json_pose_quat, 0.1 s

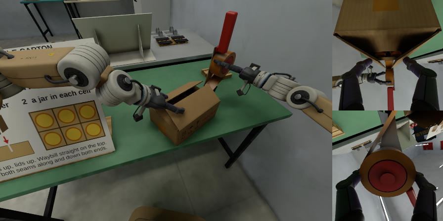R 697 -143 201, 65 76 0, -68 59 43, 99, tips 0 -58 147, 0 57 147. L 480 45 143, 58 -51 -64, 66 75 0, 73, tips 0 45 146, 0 -45 147. Base. Camera 116 12 485, 68 11 -72, 16 -99 0
{"right": {"position": [0.697, -0.143, 0.201], "rotation": [0.563, -0.147, 0.692, 0.427], "gripper": 0.099, "thumb": [0.000, -0.058, 0.147], "index": [0.000, 0.057, 0.147]}, "left": {"position": [0.480, 0.045, 0.143], "rotation": [0.395, 0.318, 0.849, -0.150], "gripper": 0.073, "thumb": [0.000, 0.045, 0.146], "index": [0.000, -0.045, 0.147]}, "base": [0.000, 0.000, 0.000]}

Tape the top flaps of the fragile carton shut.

{"right": {"position": [0.692, -0.138, 0.174], "rotation": [0.565, -0.144, 0.693, 0.425], "gripper": 0.084, "thumb": [0.000, -0.032, 0.147], "index": [0.000, 0.015, 0.143]}, "left": {"position": [0.478, 0.044, 0.118], "rotation": [0.393, 0.318, 0.850, -0.150], "gripper": 0.072, "thumb": [0.000, 0.044, 0.146], "index": [0.000, -0.044, 0.147]}}
